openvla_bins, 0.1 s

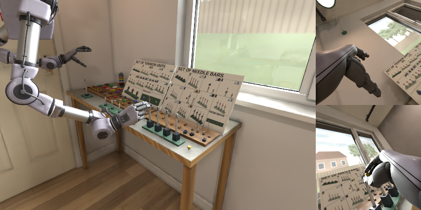R -58 6 844, 71 -25 66, 55 -40 -74, 8, tips 15 36 124, 21 58 125, 5 58 125, -12 42 56, -28 40 51. L -490 -326 1252, 84 22 49, -41 86 31, 96, tips 15 12 123, 26 -105 124, 5 -106 125, -16 -106 122, -40 -102 103. Base. Camera 434, 1 -94 -35

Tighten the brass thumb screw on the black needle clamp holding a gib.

128 128 128 149 121 147 0 128 128 128 128 128 128 128 128 128 128 128 128 128 128 128 128 128 128 128 128 128 255 128 128 128 128 128 128 128 128 128 128 128 128 128 128 128 128 128 128
